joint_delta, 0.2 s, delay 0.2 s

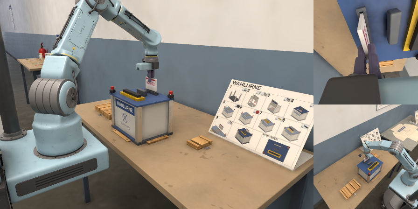R joints -43 38 -36 93 7 68 71, 567 182 1065, 0 0 -100, -100 1 0, 5. Torso joints 588. Camera -97 -738 1297, 58 76 -31, 80 -60 1

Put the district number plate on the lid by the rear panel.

R504507504504509488498495
